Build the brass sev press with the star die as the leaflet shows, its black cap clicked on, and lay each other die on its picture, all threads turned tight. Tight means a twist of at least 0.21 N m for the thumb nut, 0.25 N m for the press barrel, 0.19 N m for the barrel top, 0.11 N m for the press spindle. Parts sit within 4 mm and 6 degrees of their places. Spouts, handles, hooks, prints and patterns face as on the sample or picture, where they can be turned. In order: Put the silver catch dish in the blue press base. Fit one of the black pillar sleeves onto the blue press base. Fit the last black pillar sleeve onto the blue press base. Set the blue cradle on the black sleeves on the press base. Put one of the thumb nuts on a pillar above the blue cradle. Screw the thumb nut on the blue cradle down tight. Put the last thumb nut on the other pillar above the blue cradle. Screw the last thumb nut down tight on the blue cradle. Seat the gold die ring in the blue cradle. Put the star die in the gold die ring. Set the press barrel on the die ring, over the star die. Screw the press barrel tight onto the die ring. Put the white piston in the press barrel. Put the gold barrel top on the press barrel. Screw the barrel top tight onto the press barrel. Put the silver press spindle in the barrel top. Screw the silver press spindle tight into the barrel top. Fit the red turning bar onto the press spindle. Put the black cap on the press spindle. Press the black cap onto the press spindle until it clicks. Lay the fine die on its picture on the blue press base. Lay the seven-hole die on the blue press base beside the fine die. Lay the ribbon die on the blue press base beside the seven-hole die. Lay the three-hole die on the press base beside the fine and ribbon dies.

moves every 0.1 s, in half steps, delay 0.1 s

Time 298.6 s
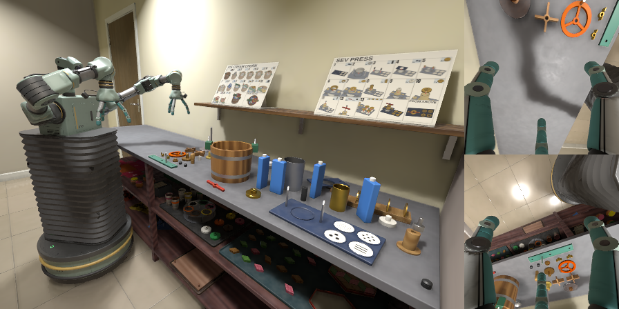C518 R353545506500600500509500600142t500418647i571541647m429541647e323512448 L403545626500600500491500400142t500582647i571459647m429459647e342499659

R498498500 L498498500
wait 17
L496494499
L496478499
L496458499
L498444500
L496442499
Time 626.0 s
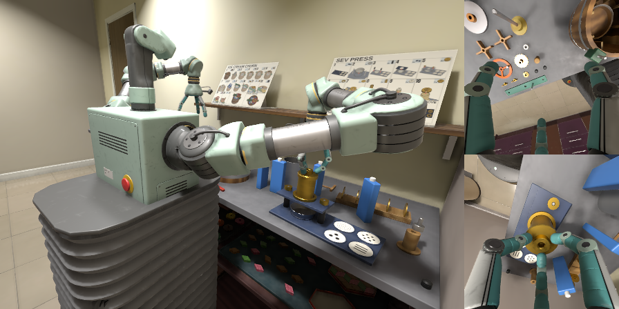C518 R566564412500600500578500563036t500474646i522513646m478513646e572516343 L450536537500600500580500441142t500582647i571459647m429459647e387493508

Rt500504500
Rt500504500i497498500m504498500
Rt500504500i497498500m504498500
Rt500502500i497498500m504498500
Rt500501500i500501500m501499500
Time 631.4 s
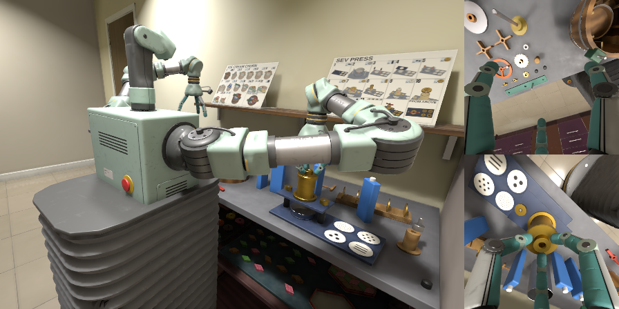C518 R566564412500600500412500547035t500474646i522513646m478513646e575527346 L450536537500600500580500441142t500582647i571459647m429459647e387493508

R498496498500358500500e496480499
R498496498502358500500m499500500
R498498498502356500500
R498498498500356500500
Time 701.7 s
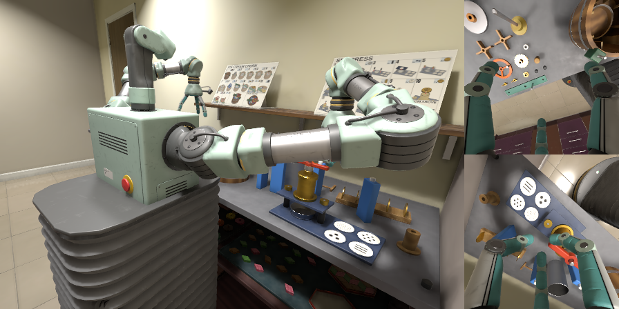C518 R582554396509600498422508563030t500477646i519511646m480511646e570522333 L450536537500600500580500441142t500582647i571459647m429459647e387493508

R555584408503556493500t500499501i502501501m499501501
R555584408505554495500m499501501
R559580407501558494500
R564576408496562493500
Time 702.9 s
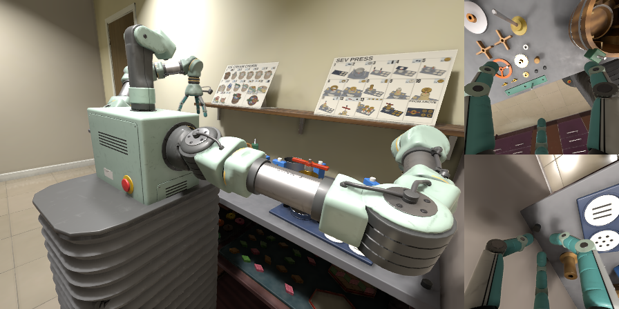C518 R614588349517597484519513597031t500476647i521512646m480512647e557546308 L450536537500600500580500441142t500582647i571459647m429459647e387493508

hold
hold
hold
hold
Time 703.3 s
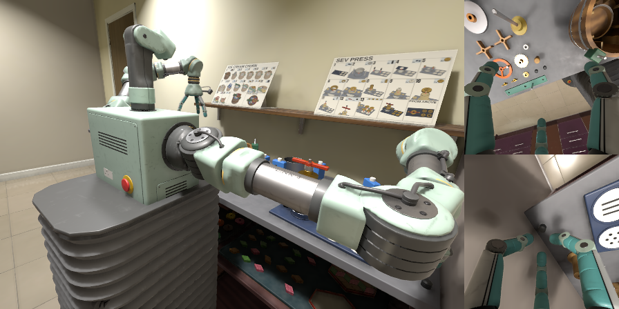C518 R615589347518597484523512597031t500476647i521512646m480512647e556546307 L450536537500600500580500441142t500582647i571459647m429459647e387493508

hold
R502516498502500502500
R505538495
R510560490505500505500
R510566490505498505500
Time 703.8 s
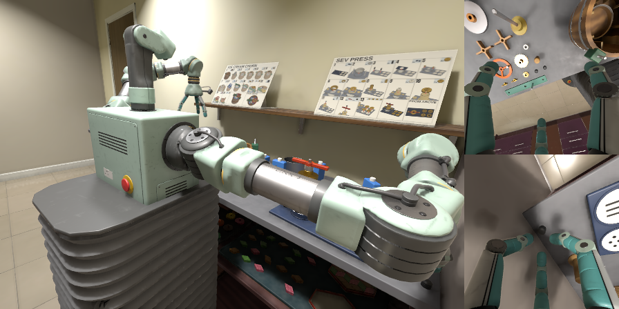C518 R615593347517597485523511597031t500476647i521512646m480512647e556547307 L450536537500600500580500441142t500582647i571459647m429459647e387493508

R510560490
R507548492502498502500
R503526493
R501510496
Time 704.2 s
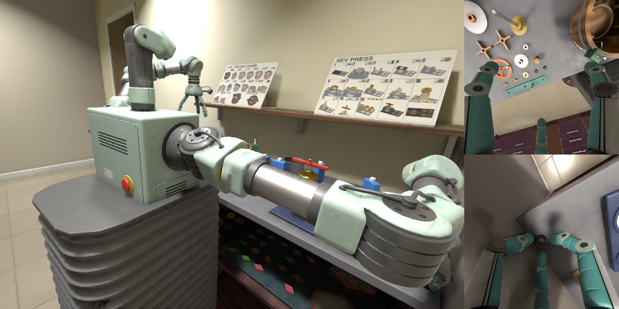C518 R617603346515598487522510597031t500476647i521512646m480512647e556548307 L450536537500600500580500441142t500582647i571459647m429459647e387493508

hold
hold
hold
Rt500504500i497498500m503498500
Rt500505500i496498500m504498500
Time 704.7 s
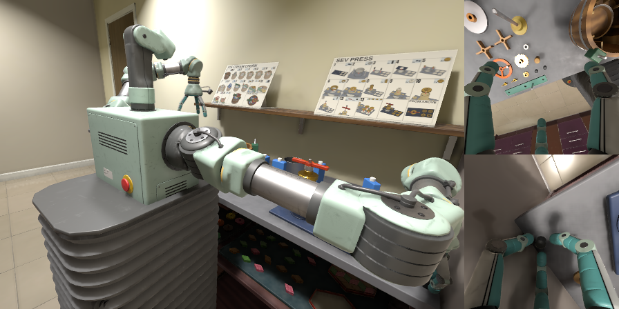C518 R617604346515598486522510597031t500477647i521512646m480512647e556548307 L450536537500600500580500441142t500582647i571459647m429459647e387493508

Rt500505500i496498500m504498500
Rt500505500i496498500m504497500
Rt500505500i496498500m504497500
Rt500505500i496498500m504497500
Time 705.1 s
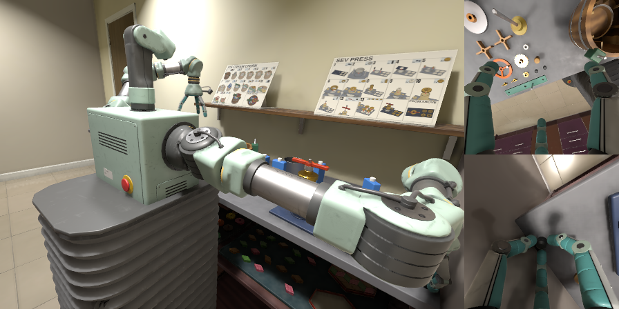C518 R617604345515598487522510597020t500483647i516509647m484509647e556548306 L450536537500600500580500441142t500582647i571459647m429459647e388493508

Rt500505500i496497500m505498500
Rt500502499i498499499m503499499
Rt500506497i493496496m508495496
Rt500510495i488493493m513492492
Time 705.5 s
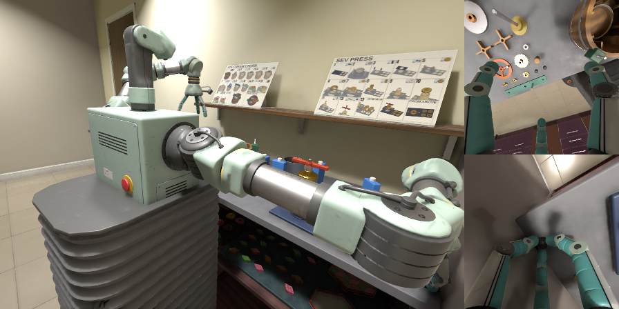C518 R618604345515598487522510597016t500485647i514508647m486508648e555548306 L450536537500600500580500441142t500582647i571459647m429459647e388493508

Rt500511494i486492492m514491491
hold
hold
R488478511500498502500
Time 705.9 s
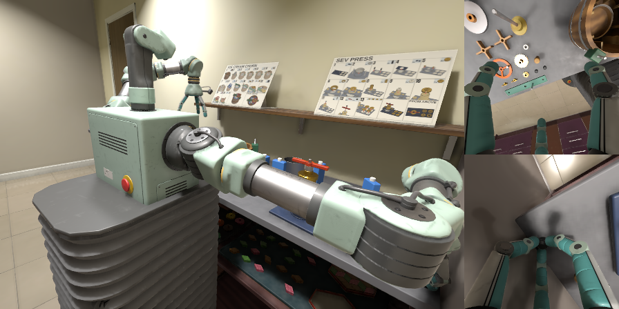C518 R618604345515598487522510597013t500487646i513508646m487508646e555548306 L450536537500600500580500441142t500582647i571459647m429459647e388493508

R479456525501498504500
R469430546501494504500
R464418559499490506500
R463410574497484507500
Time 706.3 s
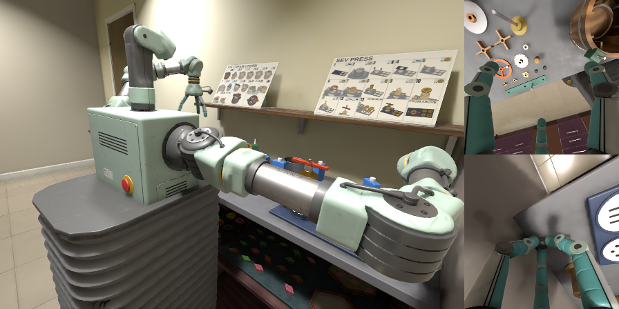C518 R615599349514598487520510597013t500487646i513508646m487507646e556547307 L450535537500600500580500441142t500582647i571459647m429459647e388493508

R465406582498480509500
R468406585497476507500
R468408587499474506500
R467410589499470506500
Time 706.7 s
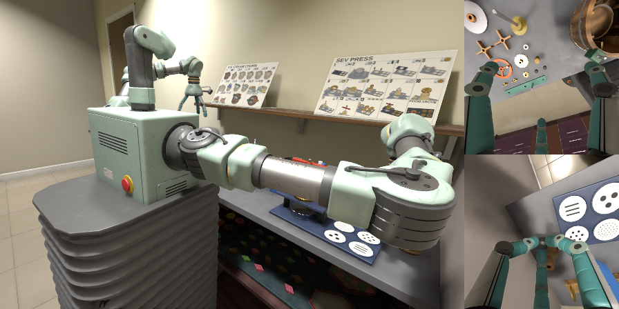C518 R609582364512599487507512599013t500487646i513508646m487507646e562541314 L450536537500600500580500441142t500582647i571459647m429459647e387493508

R463412590501468504500
R456414590505464503500
R452416587506460501500e520446551
R443418584508458500500e514440546
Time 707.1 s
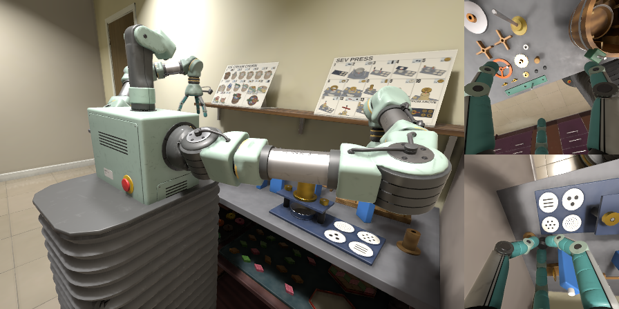C518 R603567380511599491487510599013t500487646i513508646m487507646e568534324 L450536537500600500580500441142t500582647i571459647m429459647e387493508

R436420580506456499500e510436543
R427426578505454497500
R418434576505452497500
R410444573503450497500
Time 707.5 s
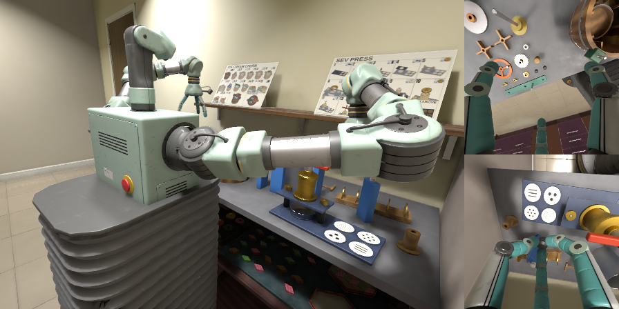C518 R592554394514599498461508592013t500487646i513508646m487507646e570524332 L450536537500600500580500441142t500582647i571459647m429459647e387493508

R403456569502450500500
R403468563500454500500
R407480553500458500500
R423488542500468500500
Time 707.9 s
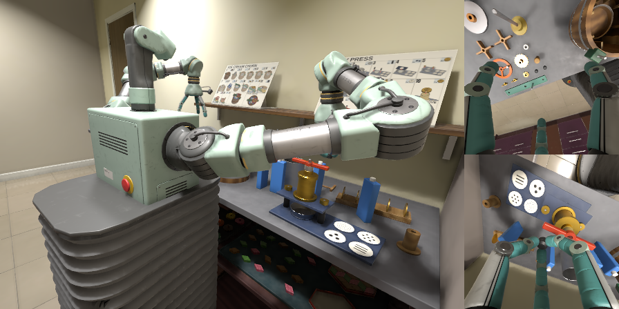C518 R576547407515599503437508577013t500487646i513508646m487507646e571517340 L450536537500600500580500441142t500582647i571459647m429459647e387493508

R441494530500476500500
R465496516500486502500
hold
hold
